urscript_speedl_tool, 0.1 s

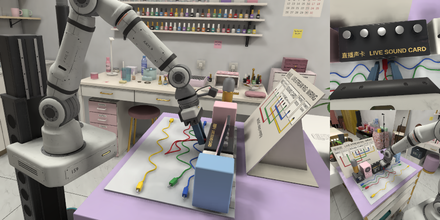R 136 358 759, 38 92 -11, -27 0 -96, 29. Camera 412, 1 32 95, 100 -3 0

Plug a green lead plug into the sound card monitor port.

speedl(in_tool([0.000, 0.000, 0.000, 0.00, 0.00, 0.00]), a=5)
rq_move(181)
